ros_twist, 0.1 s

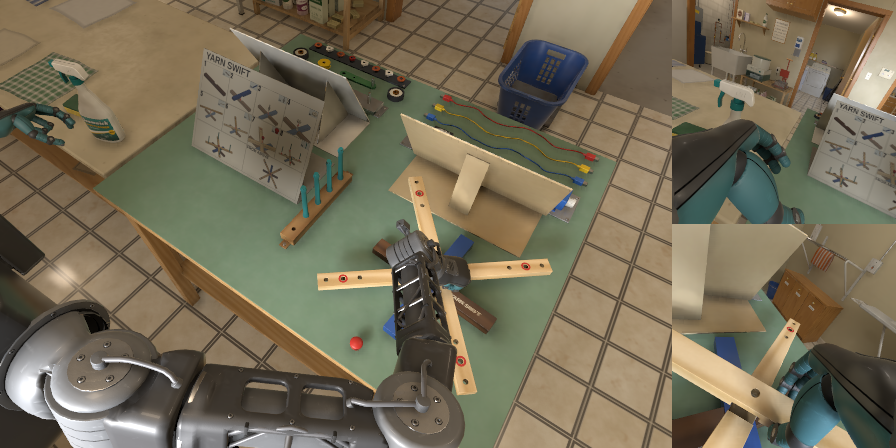R 558 -507 899, 9 7 -99, 56 -83 -1, 30, tips 14 23 124, 23 68 126, 6 68 125, -10 42 56. L 416 461 1032, 38 -67 -64, -87 -49 0, 50, tips 15 -14 124, 24 -80 126, 7 -80 125, -10 -40 66. Base. Camera 61 -511 1751, 50 28 -82, 48 -87 0

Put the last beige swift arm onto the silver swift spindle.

right_twist: {linear: {x: 0.006, y: -0.001, z: -0.046}, angular: {x: 0.03, y: -0.05, z: 0.00}}
right_gripper: {position: 0.015}
right_thumb: {thumb_x: 0.000, thumb_y: 0.000, thumb_z: 0.000}
right_index: {index_x: 0.000, index_y: 0.000, index_z: 0.000}
right_middle: {middle_x: 0.000, middle_y: 0.000, middle_z: 0.000}
right_ring: {ring_x: 0.000, ring_y: 0.000, ring_z: 0.000}
left_twist: {linear: {x: 0.000, y: 0.000, z: 0.000}, angular: {x: 0.00, y: 0.00, z: 0.00}}
left_gripper: {position: 0.050}
left_thumb: {thumb_x: 0.000, thumb_y: 0.000, thumb_z: 0.000}
left_index: {index_x: 0.000, index_y: 0.000, index_z: 0.000}
left_middle: {middle_x: 0.000, middle_y: 0.000, middle_z: 0.000}
left_ring: {ring_x: 0.000, ring_y: 0.000, ring_z: 0.000}
cmd_vel: {linear: {x: 0.000, y: 0.000}, angular: {z: 0.00}}
